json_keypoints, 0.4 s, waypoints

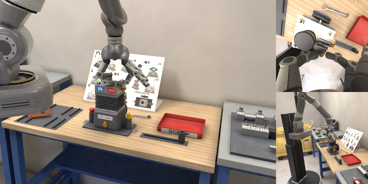R 456 159 996, 4 -2 -100, 91 -40 5, 19, tips 0 -22 158, 30 125 157, 0 20 160, -30 125 157. Base. Camera 46 -879 1354, 42 85 -33, 90 -43 4
{"arm": {"points": [450.9, 160.7, 1115.7, 438.2, 166.7, 994.9, 473.8, 151.0, 996.7], "thumb": [0.0, -22.2, 157.6], "index": [30.3, 124.9, 156.7], "middle": [0.0, 20.0, 160.1], "ring": [-30.3, 124.9, 156.7]}, "base": [0.0, 0.0, 0.000]}

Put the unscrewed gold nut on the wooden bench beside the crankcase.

{"arm": {"points": [450.5, 162.0, 1115.6, 440.7, 165.7, 994.9, 471.2, 152.8, 996.6], "thumb": [0.0, -18.2, 157.6], "middle": [0.0, 16.0, 160.1]}}
